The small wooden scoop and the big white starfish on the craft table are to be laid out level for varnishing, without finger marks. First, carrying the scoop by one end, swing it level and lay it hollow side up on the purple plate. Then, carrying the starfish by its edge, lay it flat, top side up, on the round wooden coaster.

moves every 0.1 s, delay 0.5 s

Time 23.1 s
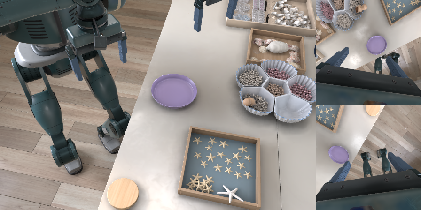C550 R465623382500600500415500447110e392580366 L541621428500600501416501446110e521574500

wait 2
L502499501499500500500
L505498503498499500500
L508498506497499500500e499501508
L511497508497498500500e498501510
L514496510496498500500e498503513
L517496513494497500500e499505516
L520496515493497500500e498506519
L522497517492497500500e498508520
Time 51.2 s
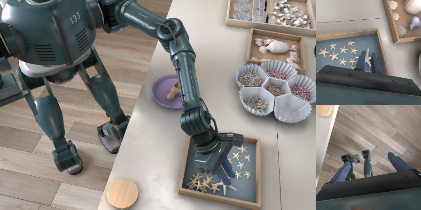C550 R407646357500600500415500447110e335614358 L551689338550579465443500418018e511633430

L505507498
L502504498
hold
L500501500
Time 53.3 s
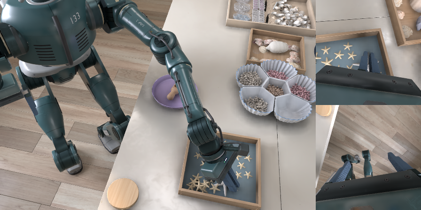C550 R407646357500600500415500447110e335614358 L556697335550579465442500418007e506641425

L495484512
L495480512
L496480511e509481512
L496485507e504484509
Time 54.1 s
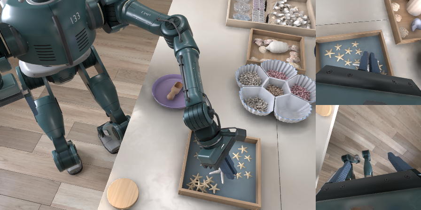C550 R407646357500600500415500447110e335614358 L553687341550579465442500418007e515632433

L481500496
L462499491500501500500
L450498488
L448498489499501499500e485490488
L446499488e481490486
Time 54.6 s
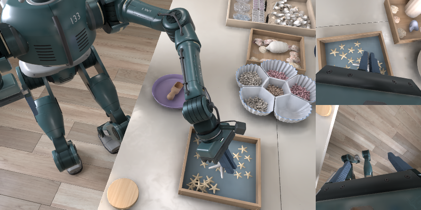C550 R407646357500600500415500447110e335614358 L553684343550579465442500418007e516628435

L445500488e478493484
L445502488500501500500
L446503488500502500500
L447505488
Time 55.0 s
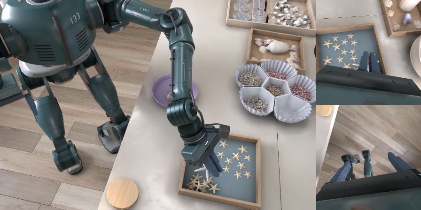C550 R407646357500600500415500447110e335614358 L539684340549579465442500419007e513626433

L447507488499501500500e470502481
L450507489
L455506490
L462506492500501500500
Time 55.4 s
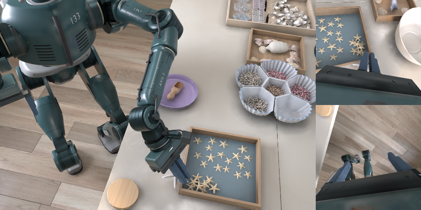C550 R407646357500600500415500447110e335614358 L516684334550579463441500419007e504623426

L471505494
L484503496
hold
hold
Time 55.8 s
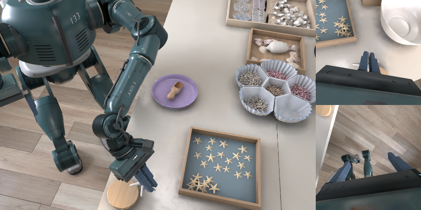C550 R407646357500600500415500447110e335614358 L494686329549578462439499420007e492624419

hold
hold
L500506500
L499511500500500501500
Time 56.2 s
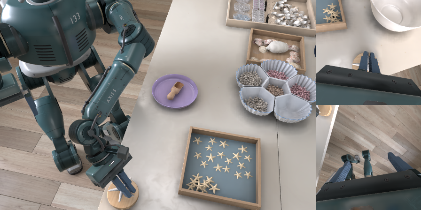C550 R407646357500600500415500447110e335614358 L482688327549578461439499421007e484627415

L499512500
L500509500
L500508500
L500506500500500500508
L500503500
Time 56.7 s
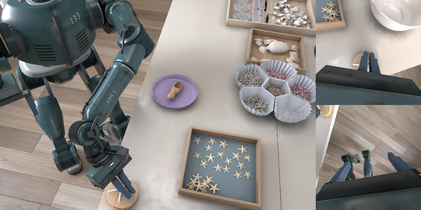C550 R407646357500600500415500447110e335614358 L481690327549578461439499421007e484628415

hold
hold
hold
hold
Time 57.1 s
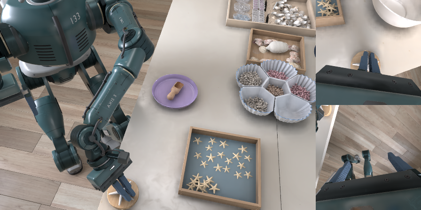C550 R407646357500600500415500447110e335614358 L481694327548578461439499421007e484630414

L498490501e498490501
L498480503
L505473506500502500500
L517474507500504500495
L533479508500506499500
L543488508500507499500
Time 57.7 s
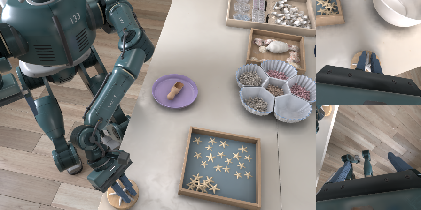C550 R407646357500600500415500447110e335614358 L481694327548578461439499421015e484631414

L549494508500508499500e536493523
L548496508500508499497e533496523
L549497509500508499500e532498525
L549501509499508499495e530502524
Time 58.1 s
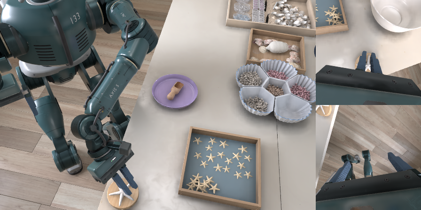C550 R407646357500600500415500447110e335614358 L484684329547578460437498423010e488623417

L549504510499507499500e528505524
L548508510500507499500e525508522
L544510508500506500500e520510518
L540512507500504500500
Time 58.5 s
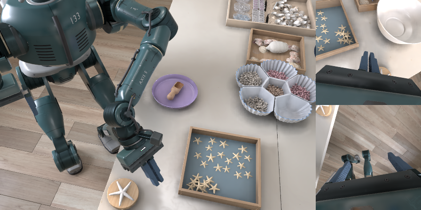C550 R407646357500600500415500447110e335614358 L503681332544578454428499430004e503620426

L530513504500502500500
L522512501
L512509500
hold
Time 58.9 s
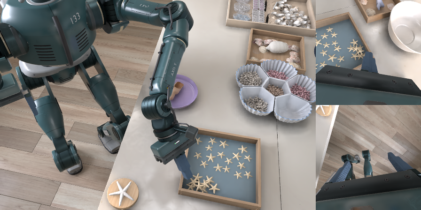C550 R407646357500600500415500447110e335614358 L524682336539577449421500439000e515622436

hold
hold
hold
L503508495
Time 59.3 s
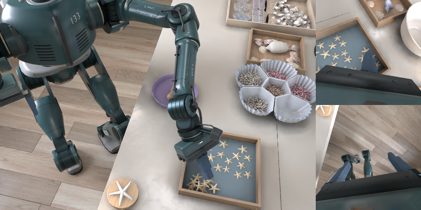C550 R407646357500600500415500447110e335614358 L537687338537577448419500442000e520627440

L507515490
L507517490
L505511492
L504507495
L502506496
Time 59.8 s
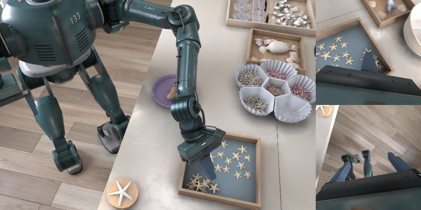C550 R407646357500600500415500447110e335614358 L538688338537577448419500442000e520628440

hold
hold
L501500500
hold
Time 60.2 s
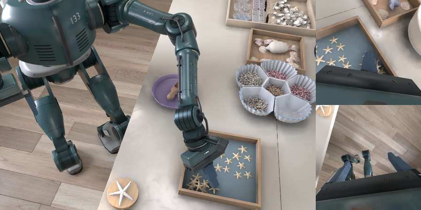C550 R407646357500600500415500447110e335614358 L541694335537577448419500442000e518633436

hold
L501501500
L502501500
L505501501
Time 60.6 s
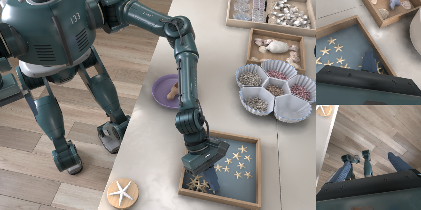C550 R407646357500600500415500447110e335614358 L542695334537577448419500442000e517634435

L508501501
L509501502
L509501502
L509501501
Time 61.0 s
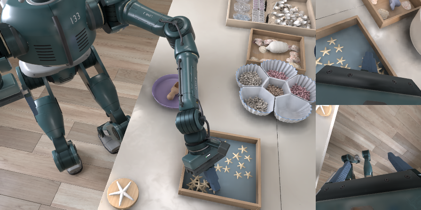C550 R407646357500600500415500447110e335614358 L542695334537577448419500442000e517634435

L509501501
L507501501
L504500501
L502497500e499496500
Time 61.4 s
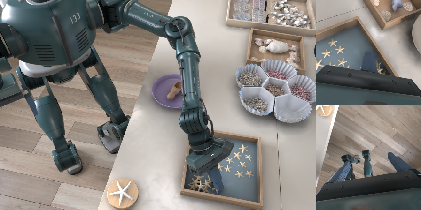C550 R407646357500600500415500447110e335614358 L545695334537577448419500442000e517635436

L500494501500500500520e500493501
L497489503
L496489506500500500540
L496491506
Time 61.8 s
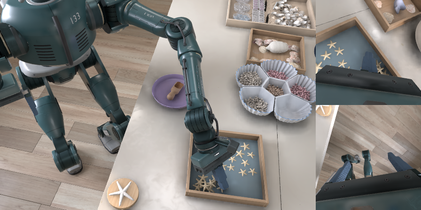C550 R407646357500600500415500447110e335614358 L548695335537577448419500442000e518636436

L497494504
L498497502
hold
hold
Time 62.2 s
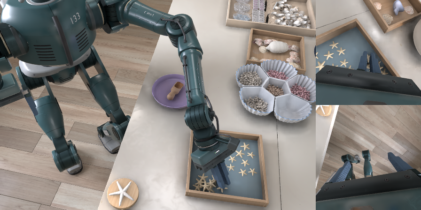C550 R407646357500600500415500447110e335614358 L548693336537577448419500442014e518634437

hold
L499502498498496499496
L498505496497493498500
L499509495498495498500
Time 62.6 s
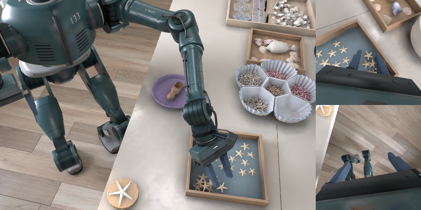C550 R407646357500600500415500447110e335614358 L547690337537577448419500442040e520631439

L502511497
L502511499
L500507499
L500503499
hold
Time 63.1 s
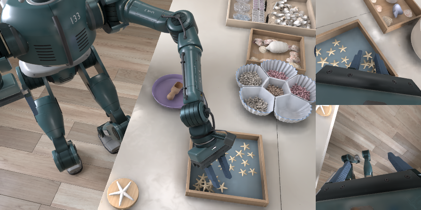C550 R407646357500600500415500447110e335614358 L546691337541575448422499438036e519631438

hold
hold
L499500500500499500497
L500500500500499500496
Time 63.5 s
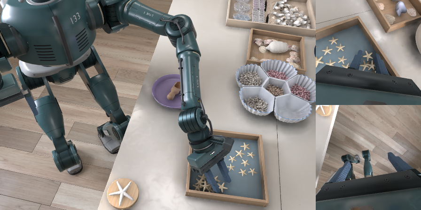C550 R407646357500600500415500447110e335614358 L547695336542574448423500437036e518634436

L500500500
L500500500500500500497
hold
L500500500500500500497
hold
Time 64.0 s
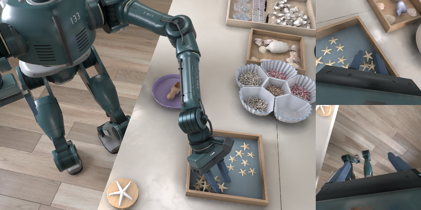C550 R407646357500600500415500447110e335614358 L547696336543574448423500436033e518634436

L500500500500501500497
hold
L500500500500500500497
hold
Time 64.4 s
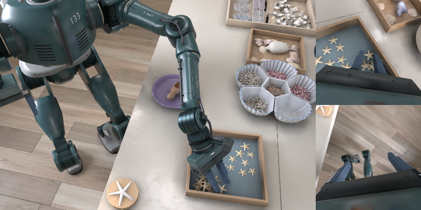C550 R407646357500600500415500447110e335614358 L547696336543574448423500436029e518634436

hold
hold
hold
L500496500500500500504
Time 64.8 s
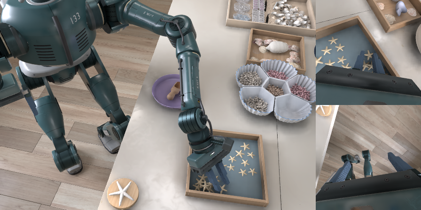C550 R407646357500600500415500447110e335614358 L547696336542574448423500437023e518634436

L500493500500500500517
L502494499500497500500
L503497498500495500500
L503500497
L504502498
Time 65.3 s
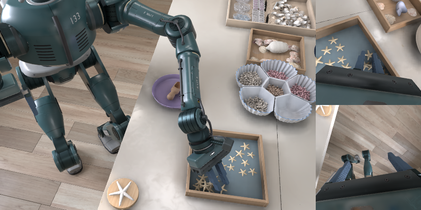C550 R407646357500600500415500447110e335614358 L547696336543574448423500436020e518634436

L503505499
L501506499
L500505499
L500504500
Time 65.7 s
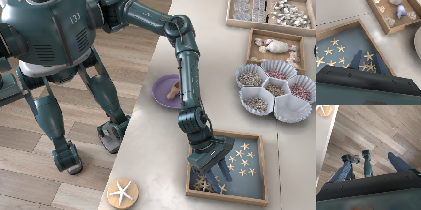C550 R407646357500600500415500447110e335614358 L547693335544574450425500434037e517634435

L502503501
L504501502e500497500
L507500503
L507499502
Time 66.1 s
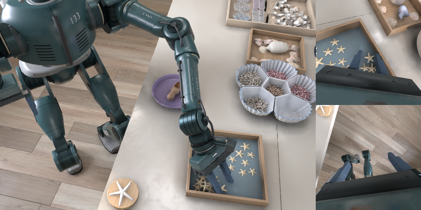C550 R407646357500600500415500447110e335614358 L548695335545574450426500433037e516635434

L507500503
L506500502
L503497501
L499494500
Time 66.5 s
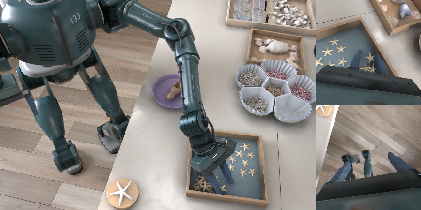C550 R407646357500600500415500447110e335614358 L549696335545574450426500433037e516635434

L495492501
L492494502
L494497502
hold
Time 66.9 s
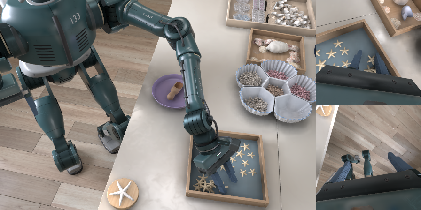C550 R407646357500600500415500447110e335614358 L552696336545574450426500433037e517635435

hold
hold
L506499500
L512499501
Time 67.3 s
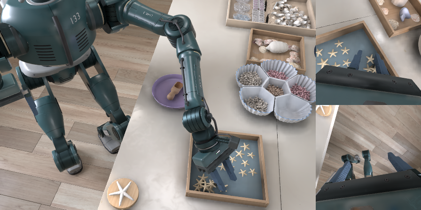C550 R407646357500600500415500447110e335614358 L550694336545574450426500433037e517633436

L516502502
L515505501
L509507501
L502507500
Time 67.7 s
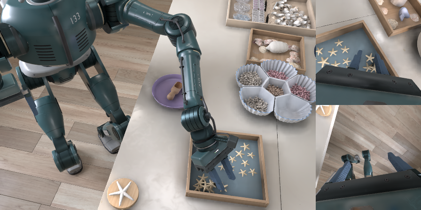C550 R407646357500600500415500447110e335614358 L550693337545574450426500433037e518633436

L498504499
L496502498
L495501498
L495500498
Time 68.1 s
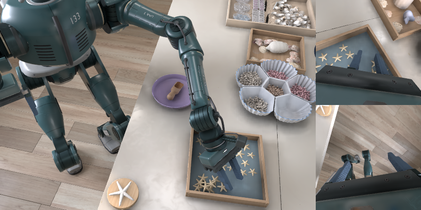C550 R407646357500600500415500447110e335614358 L556694337545574450426500433037e518635436

L497496499
L498492500500499500500
L494492499500497500500
L488495498500496500500
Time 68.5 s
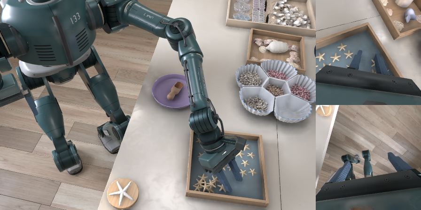C550 R407646357500600500415500447110e335614358 L555696337545574450426500433037e518636436

L484499498e495492496
L486501498
L490501498
hold
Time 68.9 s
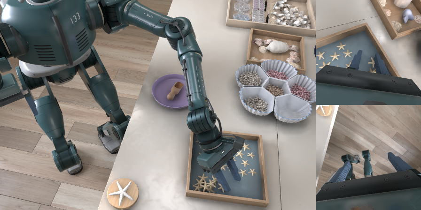C550 R407646357500600500415500447110e335614358 L554694336546574451427500432037e517635436

hold
hold
L501503501500504500500
L501505501500507500500
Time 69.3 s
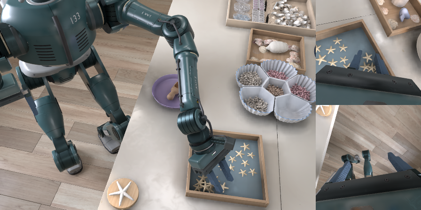C550 R407646357500600500415500447110e335614358 L548693335547574452428500430037e516633434

L500507501
L500506500
L500504500
L500502500
hold
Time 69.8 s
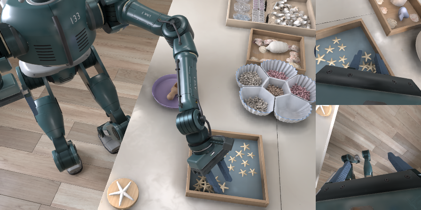C550 R407646357500600500415500447110e335614358 L547694335546574451427500432037e516633434

hold
hold
L500500500500500500497
L500500500500500500496
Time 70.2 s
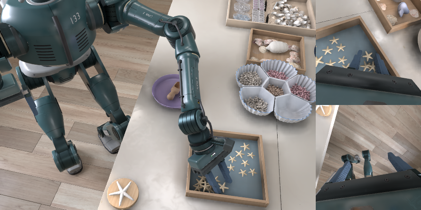C550 R407646357500600500415500447110e335614358 L548696336544574449424500435037e517634435

hold
L500500500500500500497
hold
L500500500500500500497
hold
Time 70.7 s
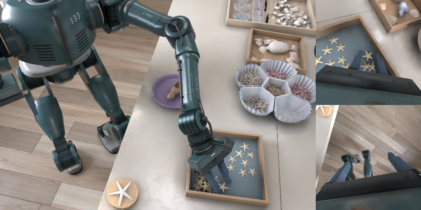C550 R407646357500600500415500447110e335614358 L547696335544574449424500435033e517634435

hold
L500500500500500500496
L500500500500500500509
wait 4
L500497500
L501494501
L501488501
L501483501501502499500
L500479499504508495500
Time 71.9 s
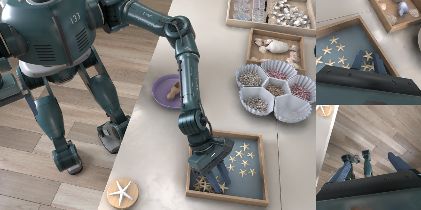C550 R407646357500600500415500447110e335614358 L547696335544574449424500435030e517634435

L499480498509516489500
L499486498513523483500e497488501
L500491498516529478500
L500494499518534474500
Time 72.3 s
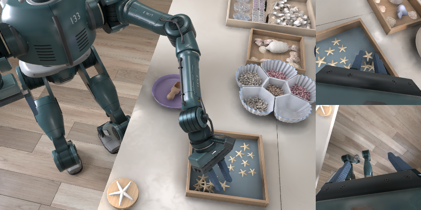C550 R407646357500600500415500447110e335614358 L548693336544574449424500435030e517633436

L501495499519536472500
L502496500520537470500
L501497499520537468500
L501498500519536468500
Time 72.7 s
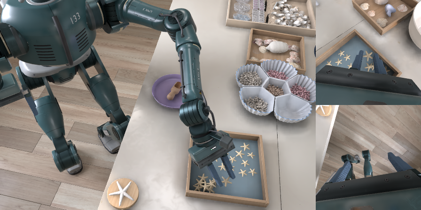C550 R407646357500600500415500447110e335614358 L548686335544573448412524459030e517629437

L502500501519536467500e505499506
L503503501519535466500e507505507
L503505501520535465500e507507507
L503506501520534463500e507507508
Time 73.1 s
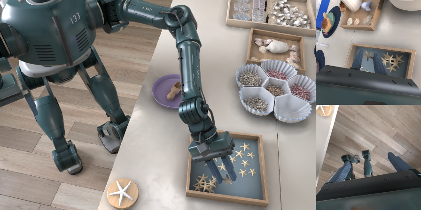C550 R407646357500600500415500447110e335614358 L548684335545570445424563517030e518627438

L504506501519533462500e507508507
L504507501518530463500e506508506
L505509502517528464500e506508507
L505508501516526466500e505508505
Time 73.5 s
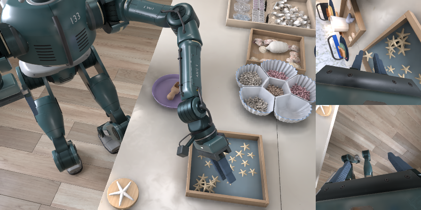C550 R407646357500600500415500447110e335614358 L549684335547564439482575564030e519626440

L505507501514522469500e503505503
L504505500511516475500e502506501
L502504500507511483500e503507504
L501507500503505491500e502509502
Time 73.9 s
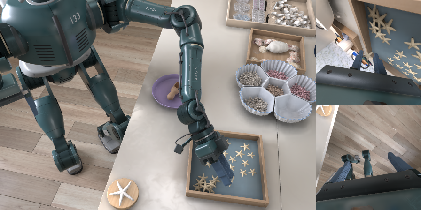C550 R407646357500600500415500447110e335614358 L550687336549555433550546574030e522630443

L501510500501502497500e501508501
L500508500e500505499
Le500501500
hold
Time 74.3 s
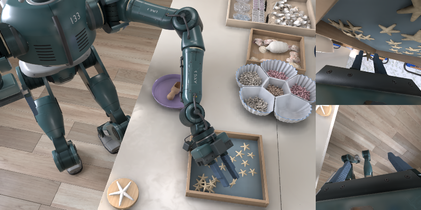C550 R407646357500600500415500447110e335614358 L552690336550548428581505559030e524632444

hold
hold
L501503498
L502506497
